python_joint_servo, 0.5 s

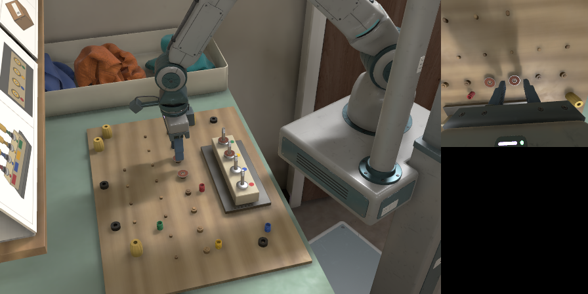R joints -56 41 2 108 -2 32 -10, 324 411 48, -1 -1 -100, 93 -37 0, 38. Torso joints 518. Base. Camera -543 916 867, 63 -46 -63, -59 -81 0
arm.servo_j([-0.976, 0.714, 0.030, 1.882, -0.037, 0.560, -0.166])
arm.gripper.move(0.038)
torso.move(0.518)
base.move(0.000, 0.000, 0.000)

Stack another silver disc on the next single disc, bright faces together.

arm.servo_j([-0.978, 0.741, 0.029, 1.882, -0.040, 0.531, -0.163])
